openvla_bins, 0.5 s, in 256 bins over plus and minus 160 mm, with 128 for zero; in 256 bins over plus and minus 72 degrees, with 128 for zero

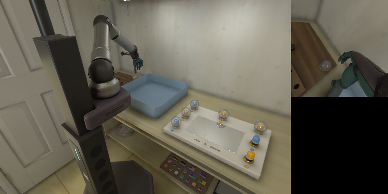R -76 -244 1404, 5 87 49, 25 -49 84, 67, tips 15 6 124, 23 87 125, 6 87 125, -10 40 66, -22 39 59. Base. Camera 606, -5 -87 -49

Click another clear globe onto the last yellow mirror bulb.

120 138 149 128 128 128 177 128 128 128 128 128 128 128 128 128 128 128 128 128 128 128 128 128 128
